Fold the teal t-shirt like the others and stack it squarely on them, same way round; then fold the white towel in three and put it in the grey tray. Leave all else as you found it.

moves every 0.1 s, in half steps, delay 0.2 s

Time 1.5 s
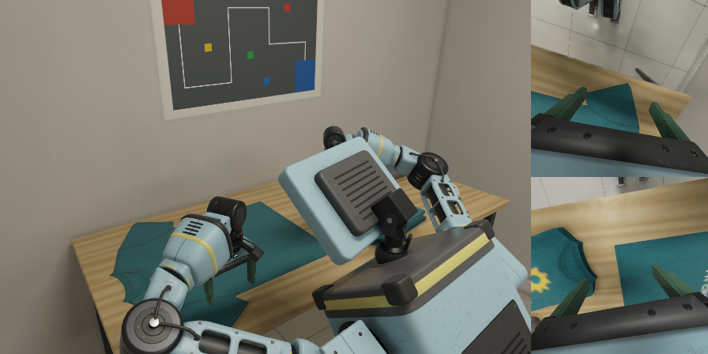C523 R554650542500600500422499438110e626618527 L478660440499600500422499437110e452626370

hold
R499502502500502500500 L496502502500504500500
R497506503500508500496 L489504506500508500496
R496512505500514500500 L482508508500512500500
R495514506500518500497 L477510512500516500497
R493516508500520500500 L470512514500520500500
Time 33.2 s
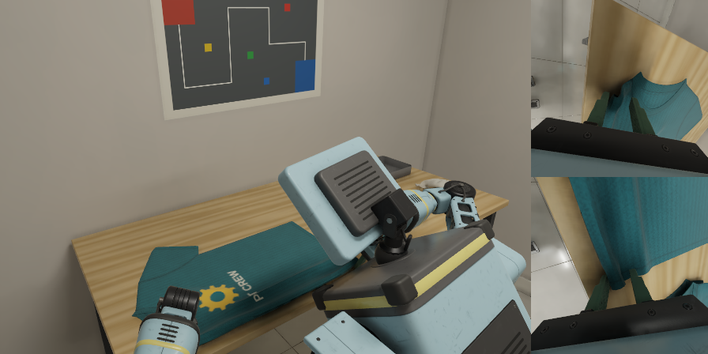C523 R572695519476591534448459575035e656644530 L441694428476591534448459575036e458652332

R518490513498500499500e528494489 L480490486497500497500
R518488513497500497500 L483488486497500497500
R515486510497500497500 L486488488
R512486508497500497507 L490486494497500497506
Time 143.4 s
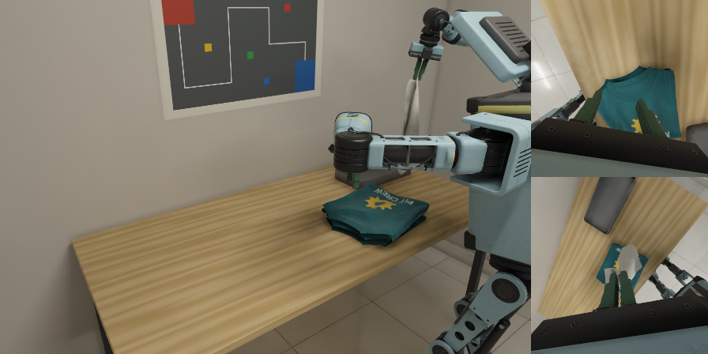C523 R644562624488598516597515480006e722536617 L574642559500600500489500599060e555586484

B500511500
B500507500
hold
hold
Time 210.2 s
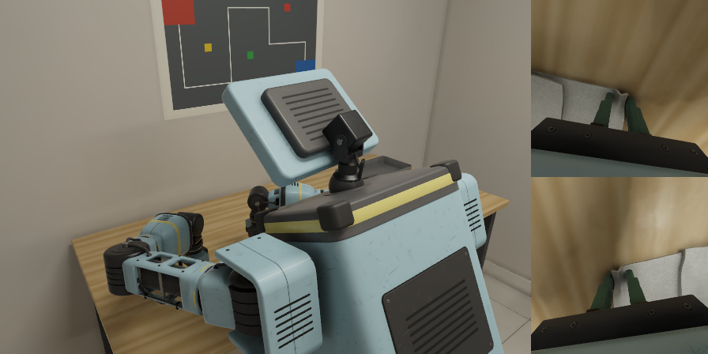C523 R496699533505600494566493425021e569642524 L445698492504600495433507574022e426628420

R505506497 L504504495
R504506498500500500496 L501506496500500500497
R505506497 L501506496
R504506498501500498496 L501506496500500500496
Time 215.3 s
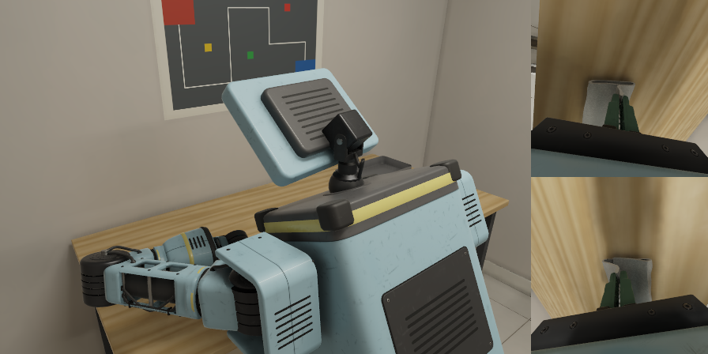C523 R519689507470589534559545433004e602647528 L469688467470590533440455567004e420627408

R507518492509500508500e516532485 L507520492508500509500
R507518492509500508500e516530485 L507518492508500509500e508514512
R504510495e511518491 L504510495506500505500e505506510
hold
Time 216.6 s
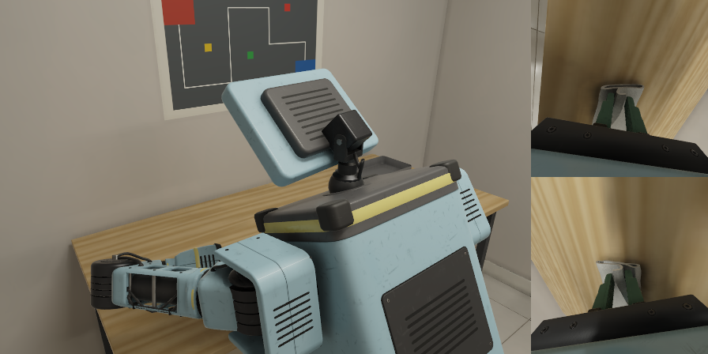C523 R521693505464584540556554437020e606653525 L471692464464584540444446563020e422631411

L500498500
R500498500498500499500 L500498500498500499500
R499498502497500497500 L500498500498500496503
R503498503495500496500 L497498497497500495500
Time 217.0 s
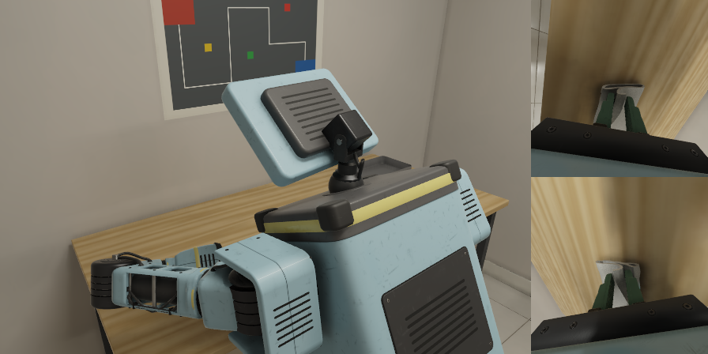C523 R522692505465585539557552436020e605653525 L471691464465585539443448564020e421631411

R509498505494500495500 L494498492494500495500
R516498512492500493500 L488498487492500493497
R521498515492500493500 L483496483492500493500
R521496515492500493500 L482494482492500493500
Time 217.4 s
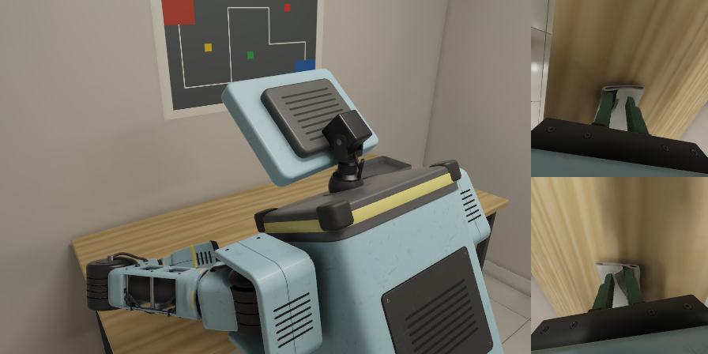C523 R524692506469588535559547434020e607651526 L469691462469589535441454566020e420629407

R521494515492500493500 L483494480492500493500
R518494513492500493500 L486494483492500493500
R513494509492498493504 L489494488492500493505
R508494507492492491500 L491494492490508494500
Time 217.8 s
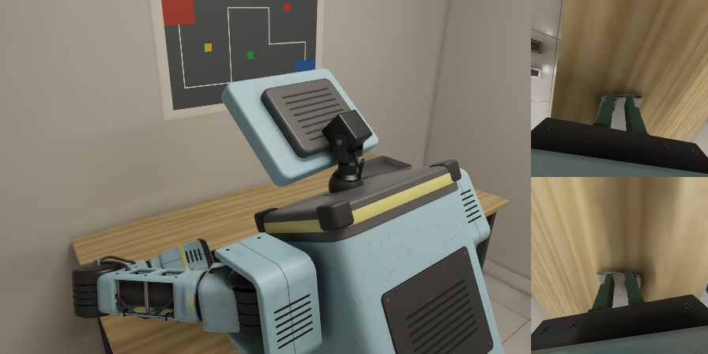C523 R528691509473591530561541432020e612648526 L466690458473591530439460568020e417626400

R503492503492484488503 L494492495487516494504
R500490503492480488500e494476510 L495492496487520494500
R499490504492480488503 L497490497488520492500
R499490504493480486500 L494488498488520492500
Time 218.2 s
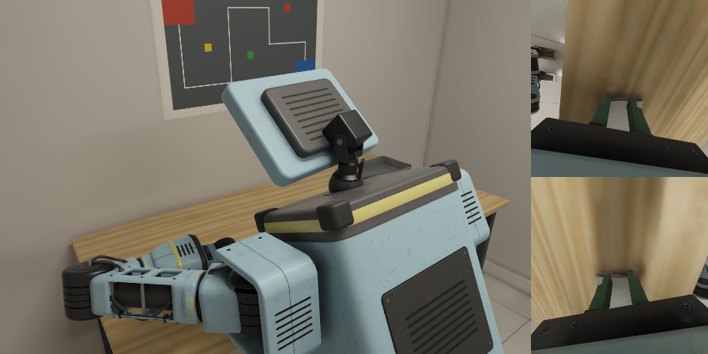C523 R529689510478595522571531436027e612644528 L465688457480595524445469577028e416623396

R498488506493480486503 L493488499487520494505
R496486507492480488500 L493488502487520494500
R495486509492480488503 L493486505487520494503
R497486510492480488500 L492484503487520494500
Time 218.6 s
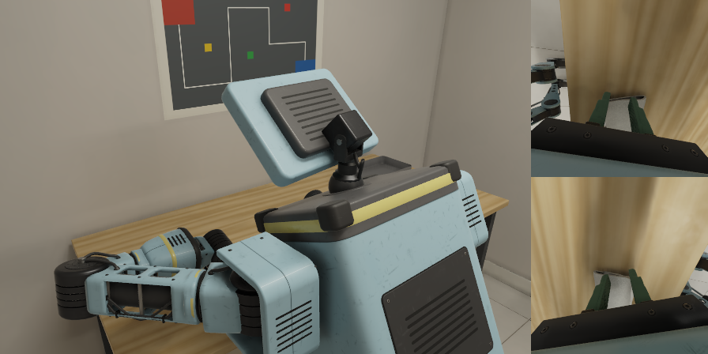C523 R528686511484598513582520447033e609641530 L464685457489598517456480588033e415619394

R495484512492480488503 L492484503487520494503e500480503
R494482510492480488500 L490484505488520495500e502480507
R494482510494480489500 L492482506488520495503
R492482512492480488500 L492482506487520494500
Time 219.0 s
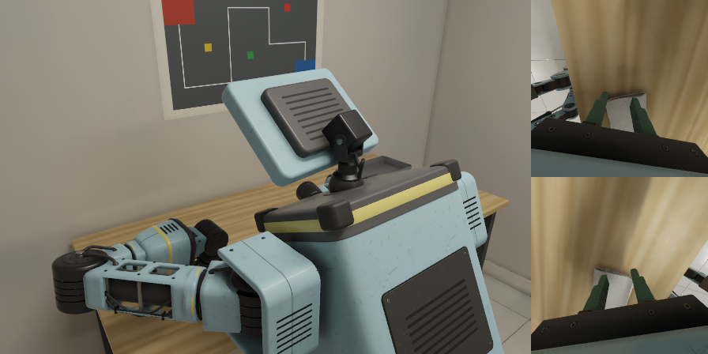C523 R527682514493600505592508461039e605637531 L461681458496600507472492596042e415615395

R491480511494482489500 L493480508488518492500
R495488506495490493500 L496488505493510496500
R500496503500496497503
R500500500 L500500500500500500500
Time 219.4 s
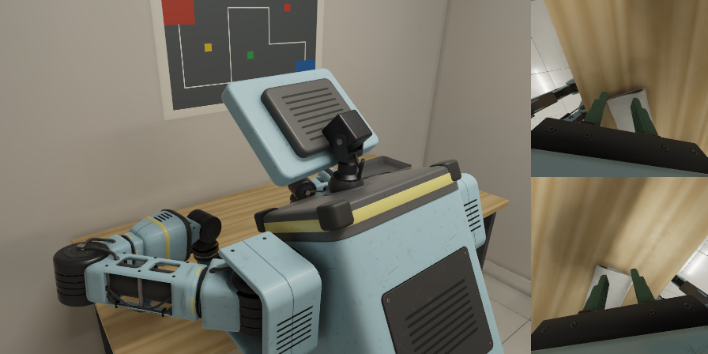C523 R526679516499600500596501471041e601635532 L460678459500600500482500598042e415613396

hold
hold
hold
R498504499500494500500 L503502503500508500500
R495506496500486500503 L506506505500516500503
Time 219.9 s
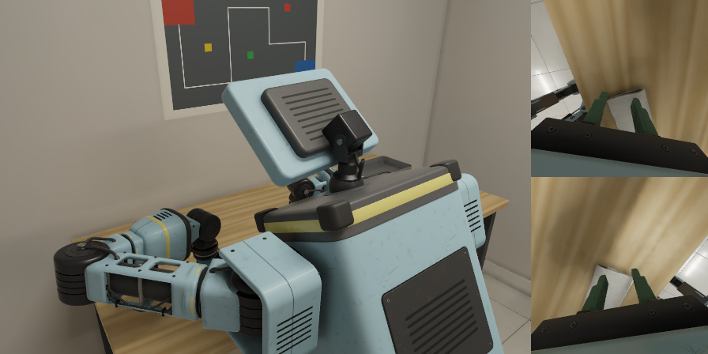C523 R526679516499600501596501472042e601635532 L460678459500600500482500598042e415613396

R491508492500478500500 L508508509500522500500
R488510490500472500504 L511510512500528500500
R488512490500470500500 L514512512500534500500
R485512490500468500500 L515512513500534500503
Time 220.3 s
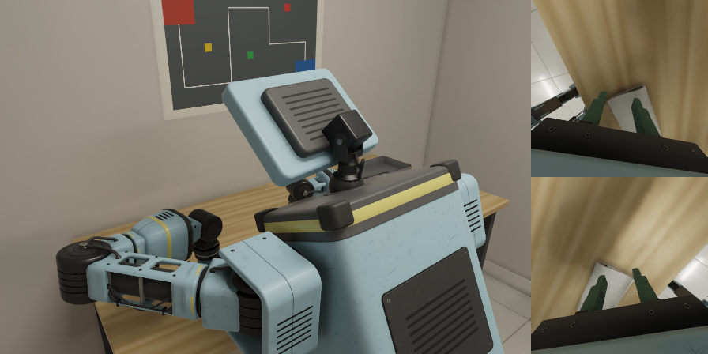C523 R524681515499600500599501484046e599636532 L462679460500600500495500600045e416614399

R485510490500466500500 L514512515500534500500
R486510488500468500503 L512512513500534500500e507498522
R486512488500468500500 L514512512500534500500
R486512488500466500500 L515510513500536500504
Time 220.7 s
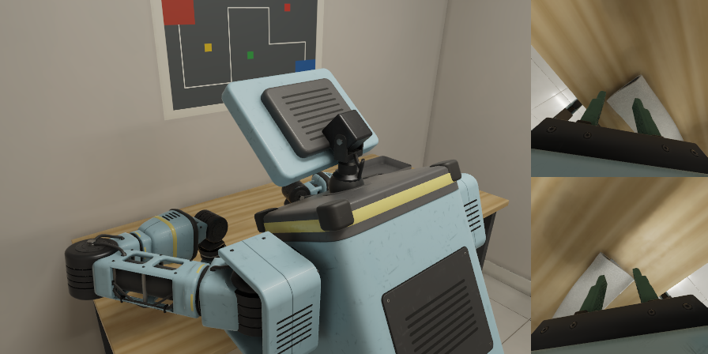C523 R521683512499600500600500509049e595636531 L465682463500600500522500598048e417615404

R486512488500466500500 L515512513500536500500
R486510488500468500504 L512512513501534498500
R485510490500468500500 L512512513501534498500
R485512490500468500500 L514510515500534500503
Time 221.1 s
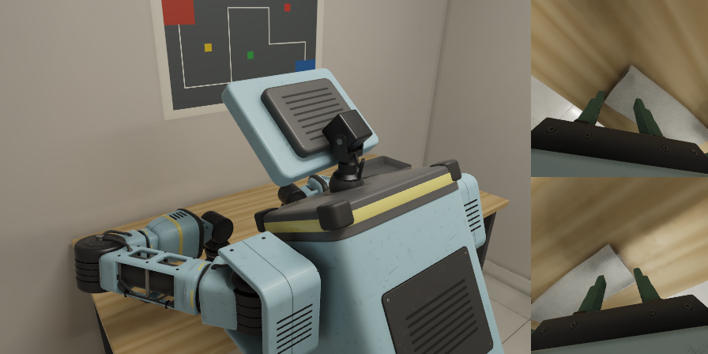C523 R518686509500600500594500534053e592637531 L468685466500600500547500588052e419616409

R486512488500468500500e482496500 L514510515500534500500
R488510490500472500500 L512510513502530501500
R491508492500478500500 L509508508502524501500e507498514
R492506493500482500503 L508506507500518500500e503498508
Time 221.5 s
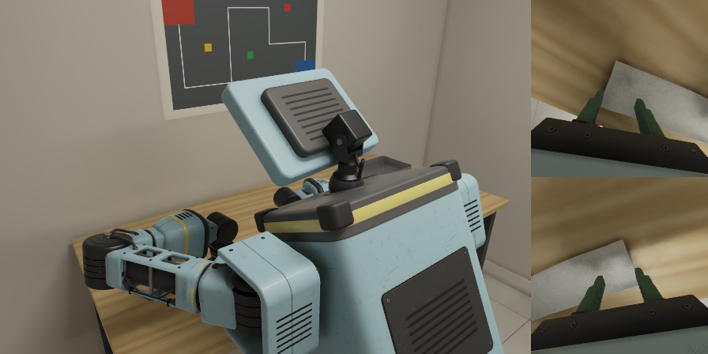C523 R515688507500600500583500556053e588637531 L471687469500600499569500573055e421618413

Le502500504
L502502501500502500500
hold
hold
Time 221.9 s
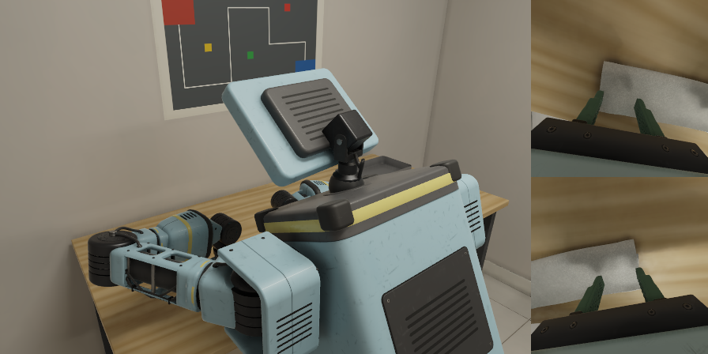C523 R514690506500600500576500565056e587637530 L472688471500600500576500565055e421618415

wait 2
R500504500 L498506499
R500510500 L498510499
R500514500 L500512500
R500514500 L500514500
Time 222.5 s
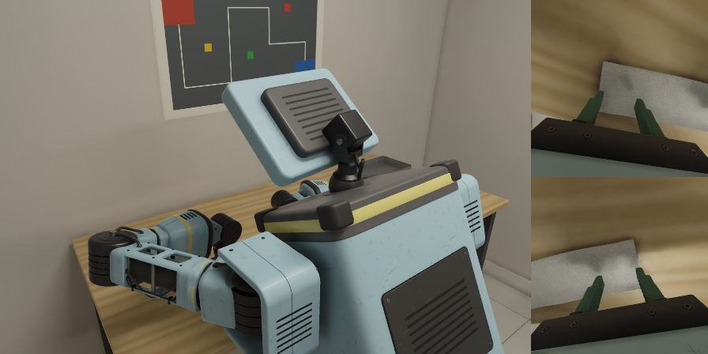C523 R514690506500600500577500564056e587638530 L472689470500600500576500565055e421618414

R500516500500498500500 L500516500
R498516499 L500516500
R498514499 L501514498500500497500
R499510502 L501510498
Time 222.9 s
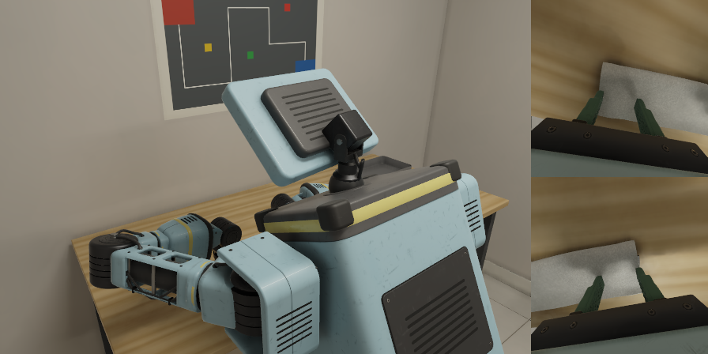C523 R514693506500600500576500565056e587639530 L472692470499600500576501565055e422620415

L500506500500500500500
R500502500
L500500500
hold
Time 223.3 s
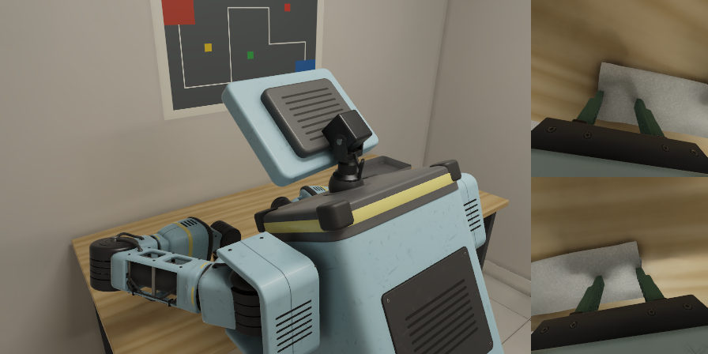C523 R514695506500600500576500565056e587640530 L472694470500600500576500565055e422621414

hold
R500502500 L500502500
R500506500 L500506500
R500508500 L500508500
R500508500 L500508500
R500508500 L500508500
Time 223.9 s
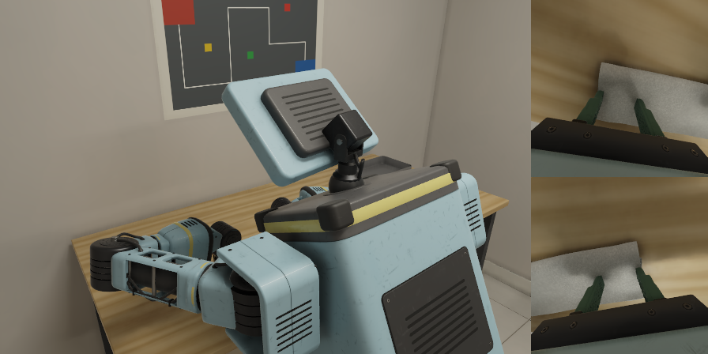C523 R514696506500600500576500565056e587640529 L472695470500600500576500565055e422622415

R500508500 L500508500
hold
L500506500
R500506500
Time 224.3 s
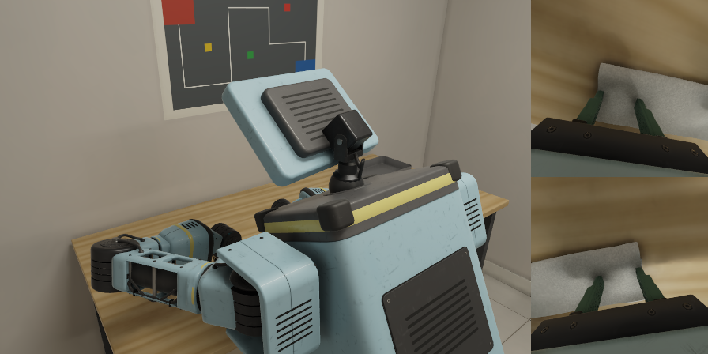C523 R514697506500600500576500565056e587641529 L472696470500600500576500565055e422622415

R500506500500500500495 L500506500500500500496
R498506499 L502506501
R498506499500500497495 L502506501500500500495
R497508497 L503506503
R497508497500500500496 L503508503498500499496
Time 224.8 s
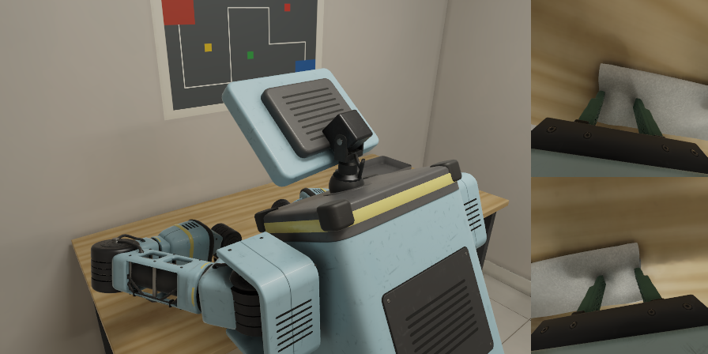C523 R513697506500600500576500565047e587641529 L472696471500600500576499565047e422622415

R497506497 L503506503
R498506499500500500495 L503506503499500502495
R497508497
R497508497500500500496 L503506503500500500496
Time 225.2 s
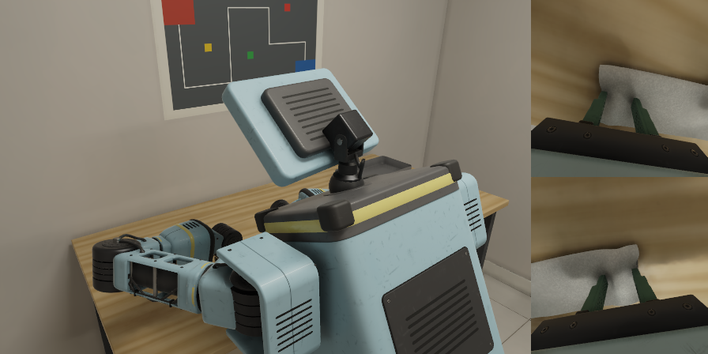C523 R512697505500600500576500565039e586641529 L473696471500600500576500565039e422623416

R495506496 L505506504
R497506497498500499495 L503508503498500499495
R495508496 L503506503
R497508497500500500496 L503506503500500500495
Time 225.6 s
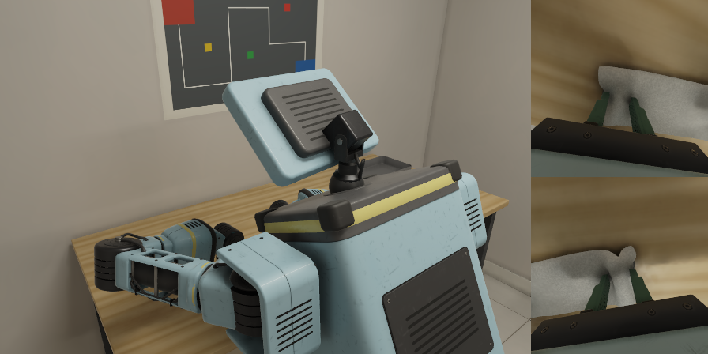C523 R512697504500600500576500565031e585641529 L474696472500600500576500565032e423623417

R497506497 L505508504
R497508497501500498495 L503506503500500500496
R495508496 L505506504
R495506496498500499495 L503506503498500499495
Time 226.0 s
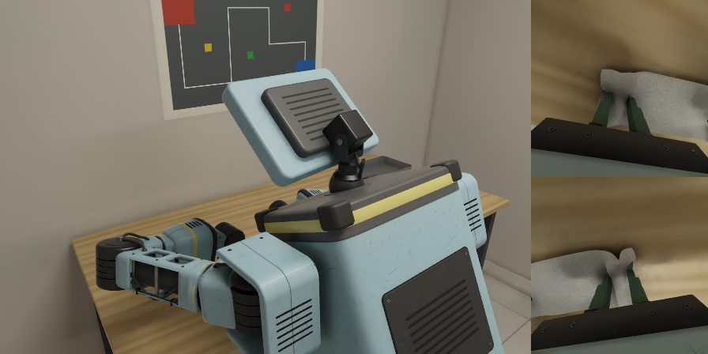C523 R511697504500600500576500565024e584641528 L475696473500600500576500565024e423623417

L505506504
R497508497500500500490 L503508503500500500490
R495508496500500500490 L503506503500500500490
R497506495500500500493 L503506503500500500493
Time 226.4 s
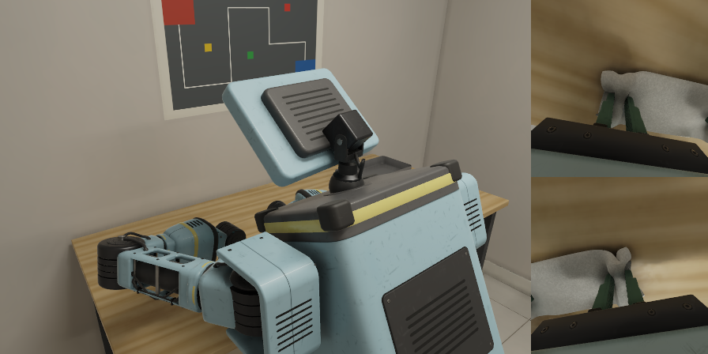C523 R510697503500600500576500565014e583641528 L475696473500600500576500565013e424623418

R498508496500500500493 L503508503500500500493
R498508499498500499494 L502506501500500500494
R498508499498500499494 L502506501500500500494
R498508499500500500494 L502506501498500499495
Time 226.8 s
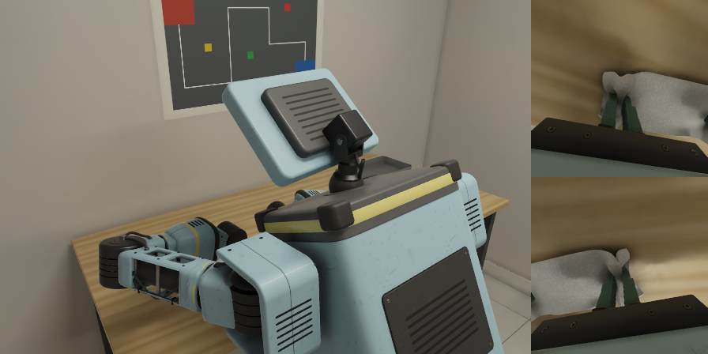C523 R510697503500600501576500565012e583642528 L476696473500600500576500565011e424623419

hold
R501506498 L500508500
hold
hold
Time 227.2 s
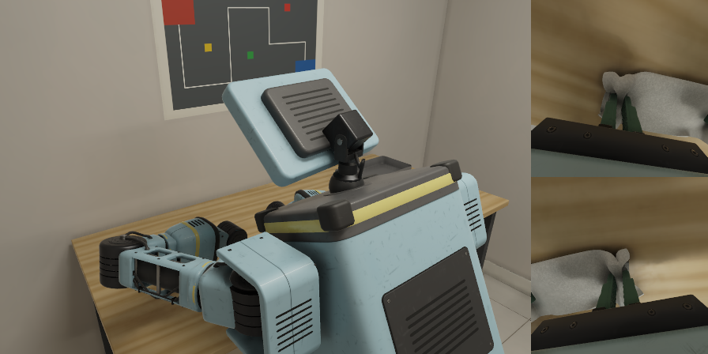C523 R510697503500600501576500565012e583642528 L476696474500600500576500565011e424623419

R500502500 L500502500500500500500
R500496500 L500496500
R500490500 L502490501
R500484500 L502482501
R500480500 L499480502
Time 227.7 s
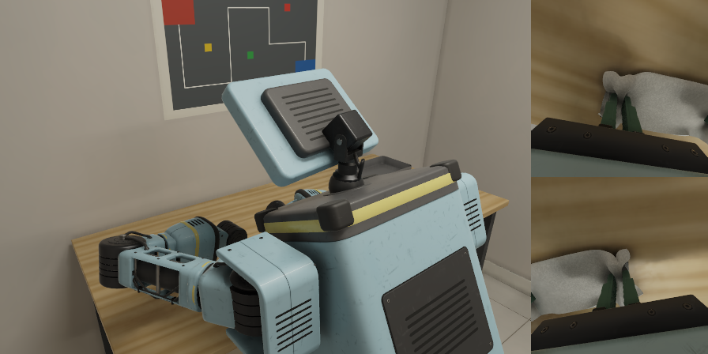C523 R510696503500600500576500565012e583641528 L476694474500600500576500565010e424623419

R500480500 L499480502
R500480500498500499500 L500480500
R503480500 L500478500
R502480501 L500478500
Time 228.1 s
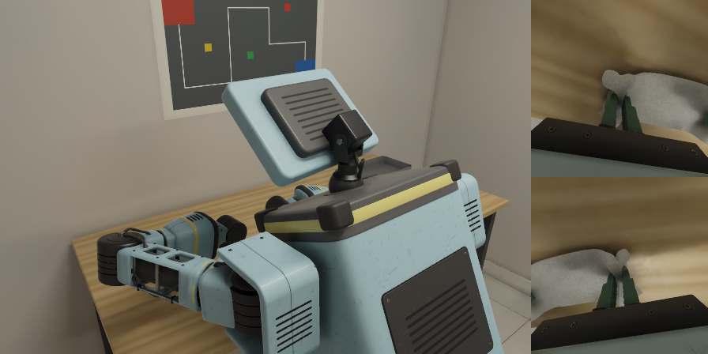C523 R510692503500600500576500565012e582639529 L476690474500600500576500565010e424620419

R500480500 L500480500
R500484500 L498484499
R500488500 L498488499
R500494500 L500494500
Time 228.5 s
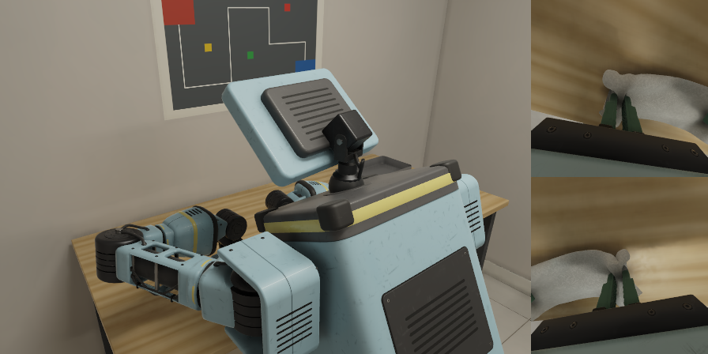C523 R510687503500600499576500565012e582637529 L476686474500600500576500565010e423618418

R500498500
hold
L500500500502500501500
hold
hold
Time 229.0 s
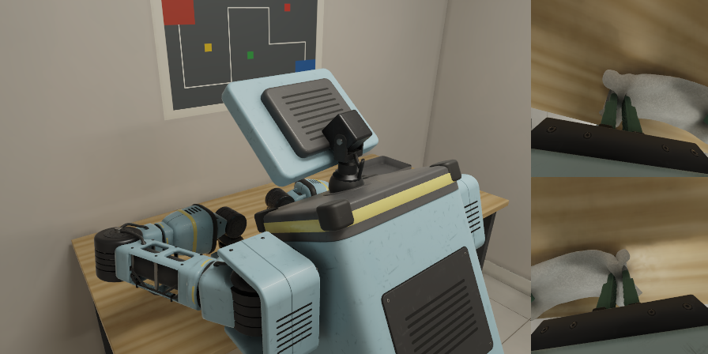C523 R510686503500600499576500565012e582637530 L476685474500600500576500565010e423618418

R499490504502500501500 L498490506
R498480509503502503500 L495480512502502501500
R497470513503504503500 L494470516503504503500
R497464516503504503500 L492464519505504504500
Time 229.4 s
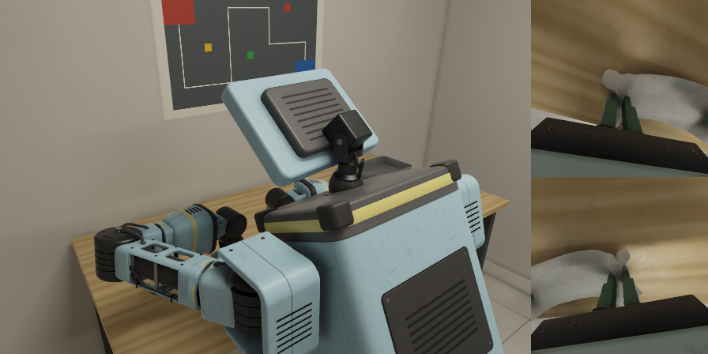C523 R510685503500600500576500565012e582636530 L475683475500600501576500565010e423617418

R496458517505504504500 L490460523505504504500
R497458516507504504500 L490458523505504504500e505470507
R496458517506504502500 L492460522505504504500
R496458517505504504500 L492460522505504504500
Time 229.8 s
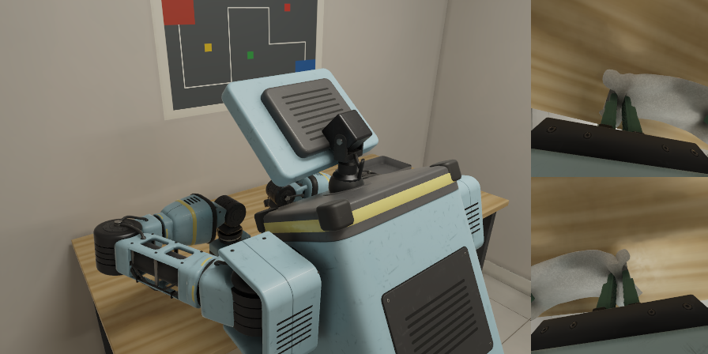C523 R509677507497600503578500562012e583631531 L474675479497600504578500562010e424611420

R496458517505504504500 L490460523505504504500
R497458519506504502500 L490458523505504504500
R497460519506504502500 L489458522505504504500
R496460517505504504500e503462505 L490460521505504504500
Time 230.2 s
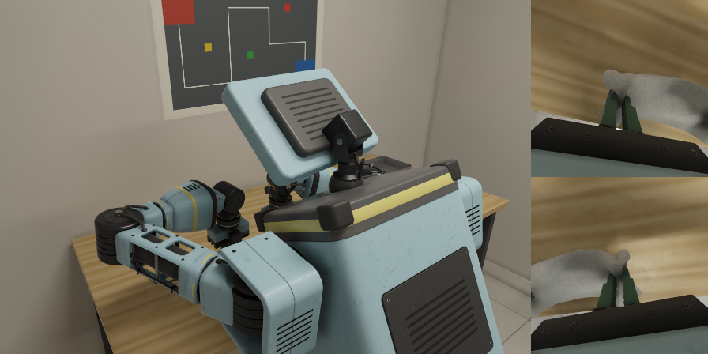C523 R508667511494600507580500560012e583626532 L472666484494600508580500560010e425607421

R497466513505504504500e508458507 L493468518
R499476510503504503500e505468504 L495476515503502503500
R499488504502502501500 L498488506
R499496502 L499496502
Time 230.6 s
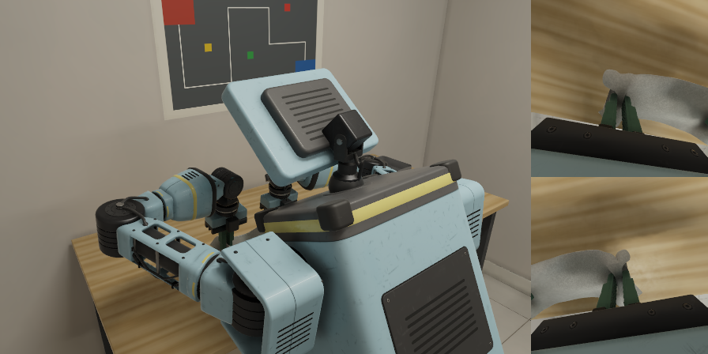C523 R507659514492599511582500558012e584618533 L470658488492599511582500557010e426603422

hold
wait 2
B500499500
B500498500
B501496500
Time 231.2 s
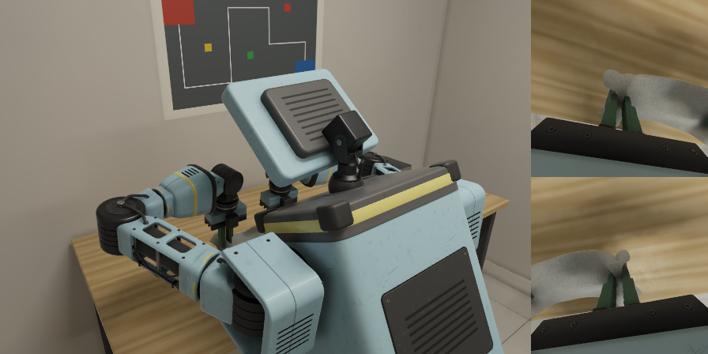C523 R507658514492599511582500557012e584618533 L470657489492599511582500557010e426603422

B501494500
B501492500
B501491500
B501490500
